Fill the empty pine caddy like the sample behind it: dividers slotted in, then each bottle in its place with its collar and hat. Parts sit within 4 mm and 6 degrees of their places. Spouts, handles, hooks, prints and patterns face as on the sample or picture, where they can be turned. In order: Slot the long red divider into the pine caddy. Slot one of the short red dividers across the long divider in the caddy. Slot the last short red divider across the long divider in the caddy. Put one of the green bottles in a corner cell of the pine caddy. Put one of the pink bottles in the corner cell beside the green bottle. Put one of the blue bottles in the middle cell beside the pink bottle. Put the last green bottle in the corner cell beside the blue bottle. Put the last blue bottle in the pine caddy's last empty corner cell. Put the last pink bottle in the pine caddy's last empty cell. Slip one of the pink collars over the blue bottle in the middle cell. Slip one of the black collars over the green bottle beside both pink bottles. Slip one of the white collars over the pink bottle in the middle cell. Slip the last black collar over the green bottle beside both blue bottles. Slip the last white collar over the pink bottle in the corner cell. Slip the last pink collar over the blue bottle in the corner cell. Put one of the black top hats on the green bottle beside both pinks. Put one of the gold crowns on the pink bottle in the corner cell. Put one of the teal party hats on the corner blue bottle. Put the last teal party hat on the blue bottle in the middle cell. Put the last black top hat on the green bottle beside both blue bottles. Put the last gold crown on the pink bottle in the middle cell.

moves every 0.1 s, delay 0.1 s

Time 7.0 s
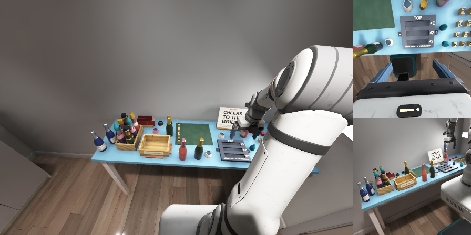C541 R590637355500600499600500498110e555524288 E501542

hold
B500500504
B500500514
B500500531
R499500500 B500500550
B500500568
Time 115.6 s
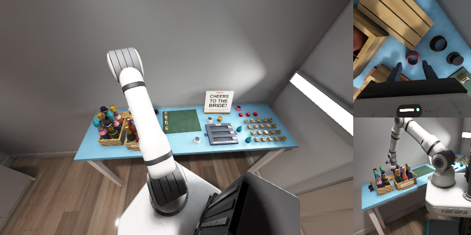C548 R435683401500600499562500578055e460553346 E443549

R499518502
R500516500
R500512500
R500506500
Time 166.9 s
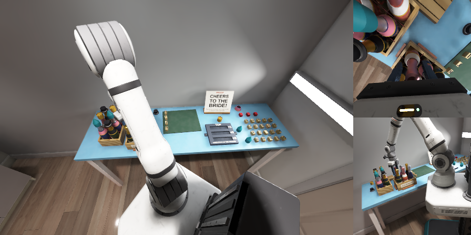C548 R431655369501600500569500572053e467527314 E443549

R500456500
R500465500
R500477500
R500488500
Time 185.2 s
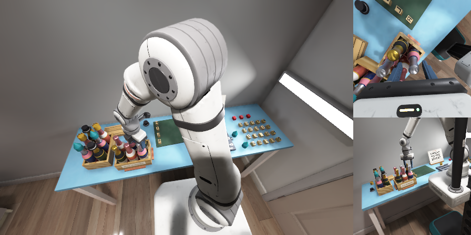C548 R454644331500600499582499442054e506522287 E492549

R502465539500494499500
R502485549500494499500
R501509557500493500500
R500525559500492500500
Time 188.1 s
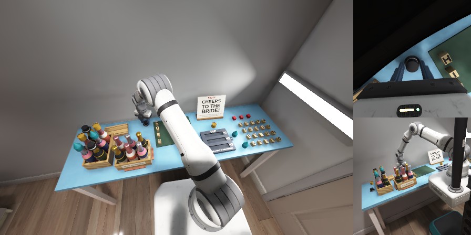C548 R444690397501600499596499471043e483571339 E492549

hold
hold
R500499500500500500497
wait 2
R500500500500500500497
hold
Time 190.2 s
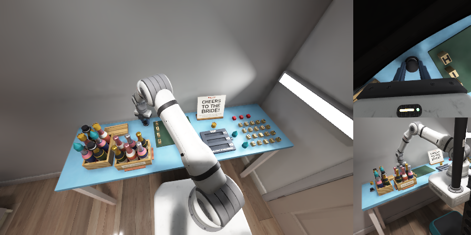C548 R444688397501600499596499471033e484569337 E492549

R492459488500500500509
R485453477500500500509
R480454466500500500509
R478455459499500500509
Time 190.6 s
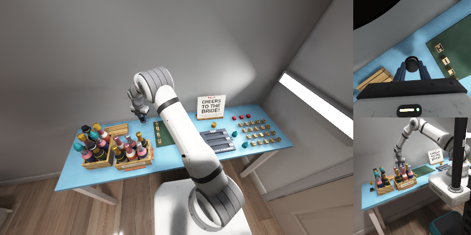C548 R440672391500600500596500471033e484556328 E492549

R480456456499500500509
R482457455499500500509
R484458454500500500509
R486459453500500500509
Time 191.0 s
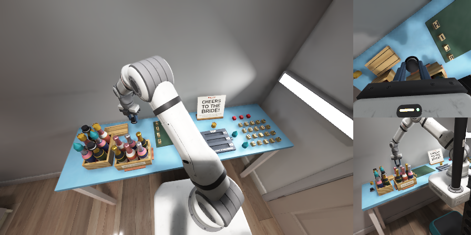C548 R432655373500600500596499471033e485543314 E492549

R488459451500500500509
R490461449499500500509
R492464447499500500509
R493475443499500500509
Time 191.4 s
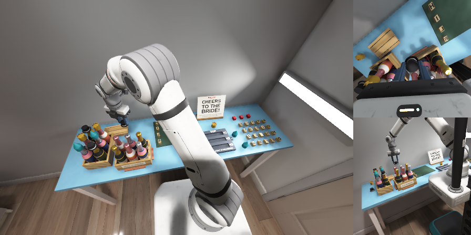C548 R427639354500600500596500471033e490533300 E492549

R494486440499500500509
R495497443499500500509
R496503450500500500509
R498507464500500500509
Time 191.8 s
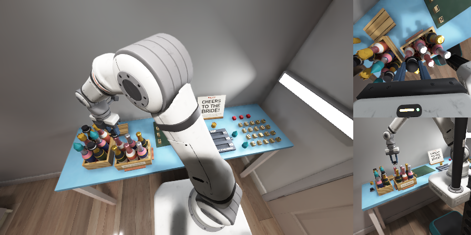C548 R425634331500600500596500471033e494527288 E492549

R498508476500500500509
R499508489499500500509
R500507496499500500509
R500505500500500500509
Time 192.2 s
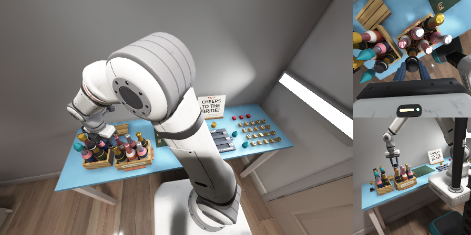C548 R425637322501600499596499471033e493527286 E492549

R500503501500500500509
R500501500500500500509
R500500500500500500509
R500500500500500500509
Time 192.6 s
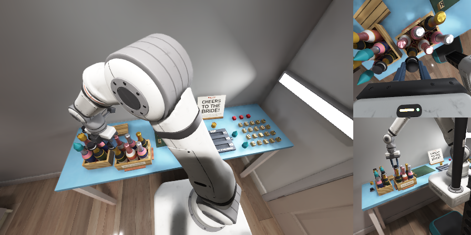C548 R425638322501600500596499471033e493527286 E492549

R500500500500500500509
R500500500500500500509
R500499500500500500509
R500500500500500500509
R500500500500500500509
R500500500500500500509
R500499500500500500509
R500500500500500500509
R500500500500500500509
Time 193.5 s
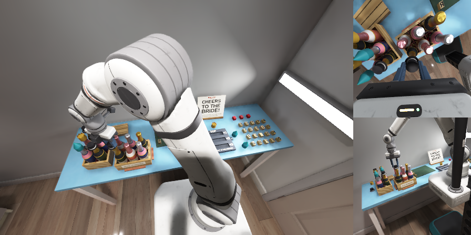C548 R424638322501600499596499471033e493527286 E492549

R500500500500500500509
R500500500500500500509
R500500500500500500509
R501502500500500500509
R501504500500500500509
R501505500500500500509
R500505500500500500509
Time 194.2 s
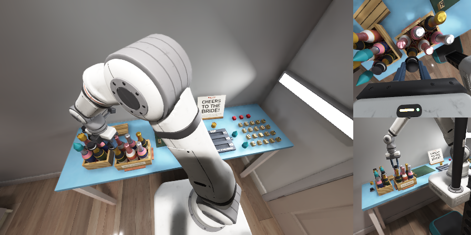C548 R425639322501600499596499471033e492527286 E492549

R500505500500500500509
R500506500500500500509
R500506500500500500509
R500505499500500500509
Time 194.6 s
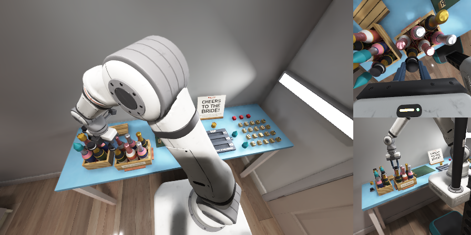C548 R425641322501600499596499471033e491528287 E492549

R500500500500500500509
R500498500500500500509
R500498500500500500509
R500499500500500500509
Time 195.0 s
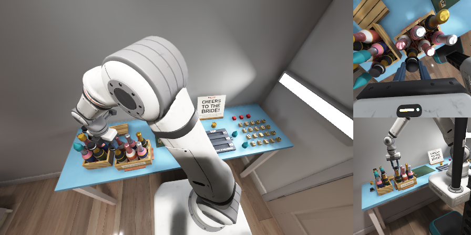C548 R425642322501600499596499471033e491528287 E492549

R500500500500500500509
R500500500500500500509
R500500500500500500510
hold
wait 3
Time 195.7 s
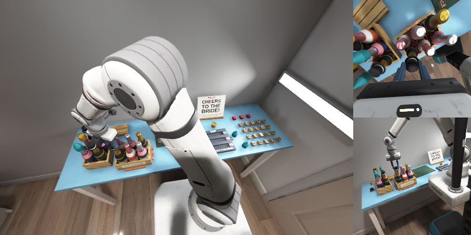C548 R425642322501600499596499471033e491528287 E492549

hold
hold
hold
hold
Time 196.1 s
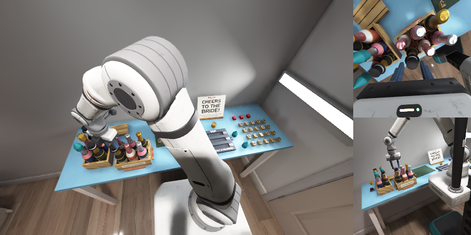C548 R425642322501600499596499471043e491528287 E492549

hold
R501498500
R504492501
R508485504500500500497
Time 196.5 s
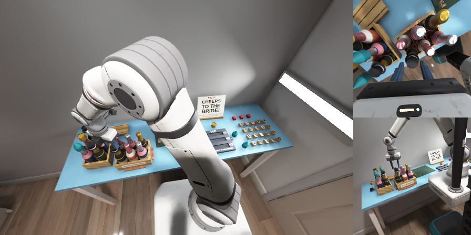C548 R425641322501600499596499471043e492528287 E492549

R519484509
R532488515500498500500
R546493521500497500500
R555497525500496500500
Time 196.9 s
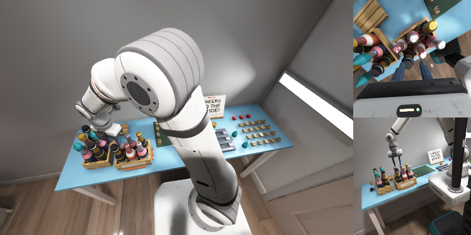C548 R434636326501600499596499473040e501524286 E492549

R559500527500496500500
R559501528500496500500
R559504529500495500500
R559508529501495499503
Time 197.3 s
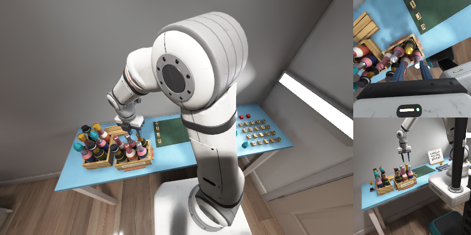C548 R457636337500600499598500478040e512520286 E492549

R559513528501495499500
R559516528501494499500
R559518528500494499497
R558518528500494499500
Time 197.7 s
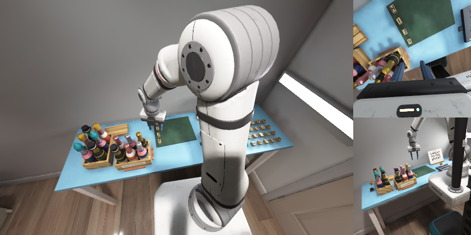C548 R481641348500600499599500486043e519520291 E492549

R557519527500494499496
R557519527501494499500
R558520528501494500503
R558521528501494500500
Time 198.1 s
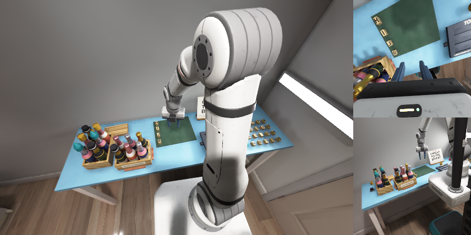C548 R503648359500600499600500494039e524522299 E492549

R558522528500494499500
R557522528500494499500
R557522528500494499500
R557522528501495499500
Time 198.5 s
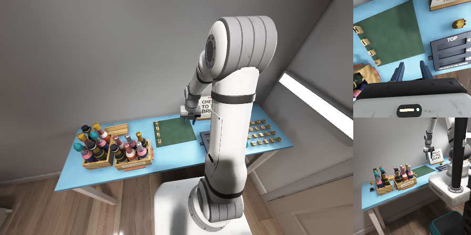C548 R526657369499600499600501502042e532527312 E492549

R557522528501495499500
R557523527501495499500
R557524527500495499500
R556524527500496499500
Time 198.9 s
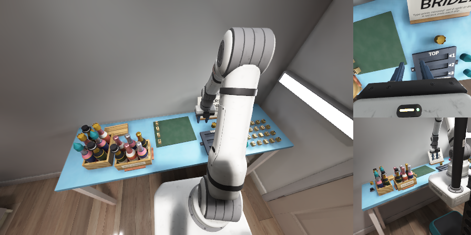C548 R549666380499600499600501508042e543535324 E492549

R550524525501496500500
R543524521501497500500
R530522515
R518518510500499499500
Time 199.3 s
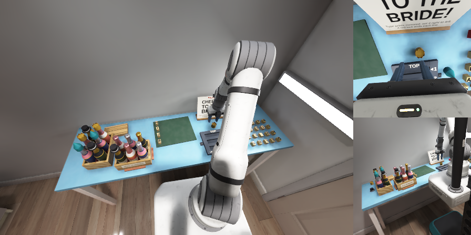C548 R568675389499600499599501513042e553545333 E492549

R507510505
hold
hold
hold
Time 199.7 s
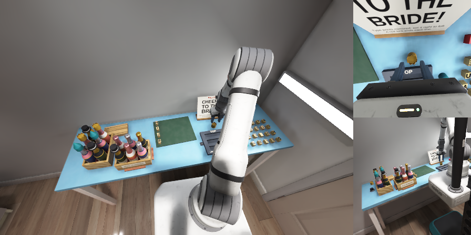C548 R571679390499600499599501514042e554547335 E492549

R500506500
R500514500
R500521501
R500523501
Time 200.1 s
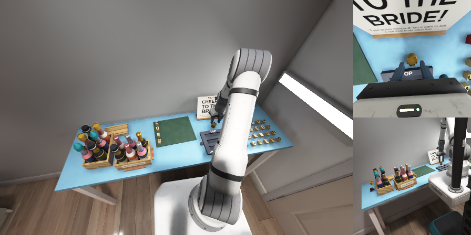C548 R571683390499600499599501514042e555550337 E492549

R500520500
R500515499
R500508500
hold
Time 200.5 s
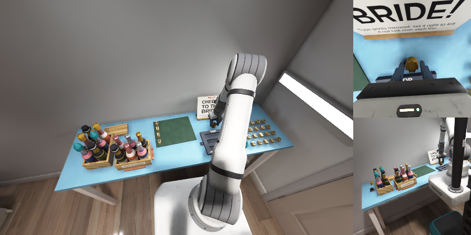C548 R571690391499600499599501514042e556554341 E492549

hold
hold
R500500499500500500497
R500500500500500500496
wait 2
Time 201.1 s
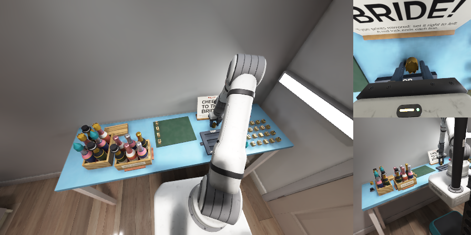C548 R571690391500600499599501514038e556554341 E492549

R500500499500500500497
hold
R500499500500500500497
hold
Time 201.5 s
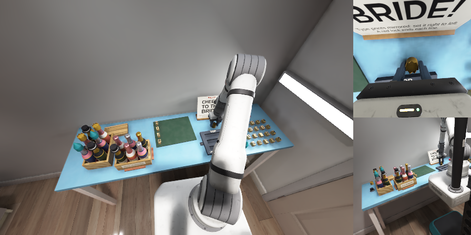C548 R571690390499600499599501514033e556554341 E492549

hold
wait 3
R500491499
R498481499
R492470497500499500500
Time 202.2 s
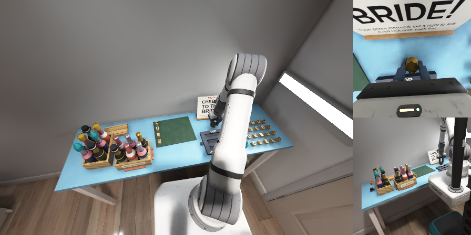C548 R571687390500600499599501514033e555552339 E492549

R483465494500498500500
R467465488500497500500
R453469482500496500500
R444473479500496500500
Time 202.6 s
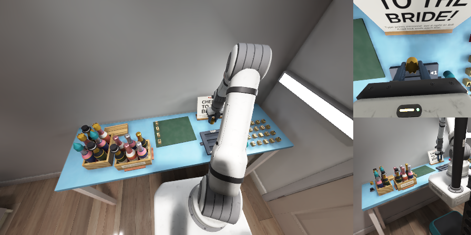C548 R559673386500600500598500518033e547541330 E492549

R442474479500496500500
R442474478500495500500
R442475478499495501500
R441475478499495501500
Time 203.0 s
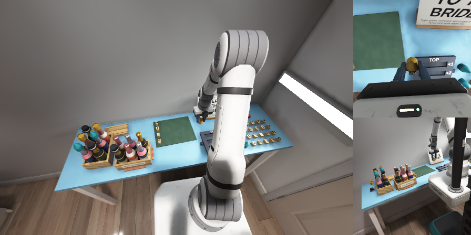C548 R536663378500600500597500524033e535532319 E492549

R441476479500495501500
R441475478500494500500
R441476478500494500500
R440477478499494501500
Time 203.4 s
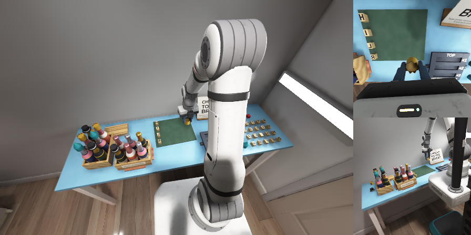C548 R512653369501600500595499531033e525526307 E492549

R440478478499494501500
R440477478499494501500
R440477479500494500500
R439478479500494501500
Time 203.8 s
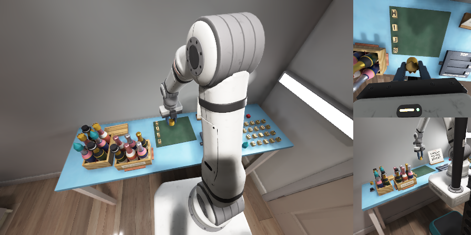C548 R489644360501600500592499539033e518523298 E492549

R439479479500494501500
R439480478499494501500
R438481478499495500500
R437486478500495500500
